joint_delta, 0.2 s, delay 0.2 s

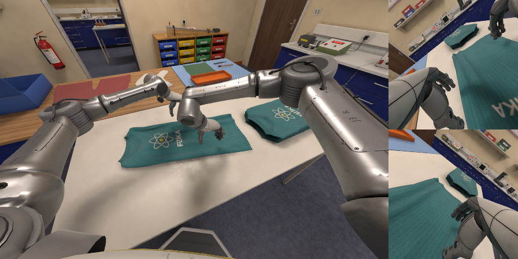R joints 95 25 -94 90 -105 100 -35, 559 -23 885, 0 0 -100, 48 -88 1, 74, tips 11 5 134, 24 96 136, 7 96 136, -11 96 132. L joints 64 48 -59 87 87 -55 -15, 738 156 885, 0 0 -100, -48 88 0, 75, tips 11 -5 134, 25 -97 136, 7 -97 135, -12 -97 131. Torso joints 679. Base. Head 6 46. Camera 137 10 1379, 69 7 -72, 10 -100 0

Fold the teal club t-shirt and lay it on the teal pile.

R522396465426578493597499t500500500i500500500m500500500r500500500 L486486499505525496428499t500500500i500501499r500500500 B500500500
